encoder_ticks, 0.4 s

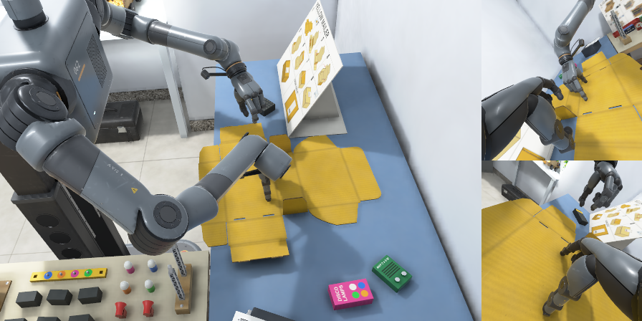R joints 43 38 -67 91 81 -46 -42, 503 -12 15, 0 1 -100, 3 100 1, 68, tips 17 -12 122, 29 103 124, 6 44 75, -13 40 67. L joints 0 56 -21 117 89 -41 -47, 479 172 107, 17 -32 -93, -43 83 -36, 38, tips 17 -9 114, 27 -83 116, 6 -44 75, -13 -40 67. Torso joints 759. Base. Camera 456 -792 932, -2 69 -72, 100 -5 -8
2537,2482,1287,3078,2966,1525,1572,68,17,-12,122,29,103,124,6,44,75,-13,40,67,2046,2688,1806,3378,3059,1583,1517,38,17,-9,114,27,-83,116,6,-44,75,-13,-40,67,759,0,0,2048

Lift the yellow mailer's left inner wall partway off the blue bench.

2534,2468,1278,3051,2964,1530,1560,54,19,6,126,27,88,127,6,44,75,-13,41,67,1997,2655,1896,3231,3284,1442,1196,37,17,-9,114,27,-83,116,6,-44,75,-13,-40,66,759,0,0,2048
